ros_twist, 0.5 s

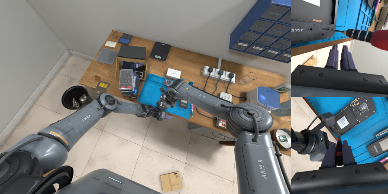R 487 -50 101, 0 0 -100, 91 -41 0, 19. L 435 -108 -13, 15 -80 -59, -6 -60 80, 12. Camera 213 19 886, 34 12 -93, 34 -94 0

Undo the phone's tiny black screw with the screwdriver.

right_twist: {linear: {x: 0.000, y: -0.002, z: 0.001}, angular: {x: -0.01, y: -0.01, z: -2.15}}
right_gripper: {position: 0.000}
left_twist: {linear: {x: 0.000, y: 0.000, z: 0.000}, angular: {x: 0.00, y: 0.00, z: 0.00}}
left_gripper: {position: 0.012}
